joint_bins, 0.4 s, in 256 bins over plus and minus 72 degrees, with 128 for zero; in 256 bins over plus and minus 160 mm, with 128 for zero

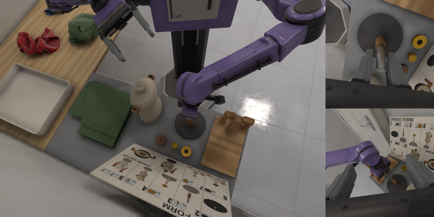R joints 151 92 69 144 81 57 30, 415 -170 1183, 73 58 -36, 49 -81 -32, 94. L joints 104 12 74 82 77 94 115, 509 -15 897, 0 0 -100, 97 -24 0, 27. Torso joints 685. Base. Camera 757 -38 1559, -38 -12 -92, -3 99 -12

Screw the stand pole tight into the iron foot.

128 128 128 128 128 128 128 255 128 128 128 128 128 128 129 1 128 128 128 128
